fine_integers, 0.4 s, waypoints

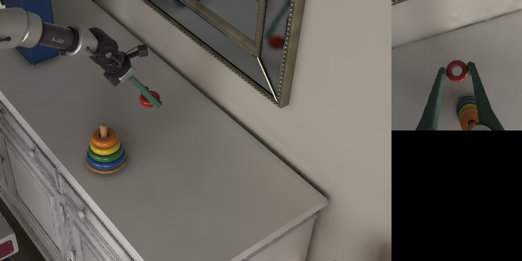R 632 -39 158, 53 -4 -85, -7 -100 0, 56. Camera -135 -1199 1320, 46 57 -68, 79 -61 3
63203,-3859,15840,29980,-1028,8599,5641

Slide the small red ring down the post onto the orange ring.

47950,-3667,18661,29945,-1191,8375,5300
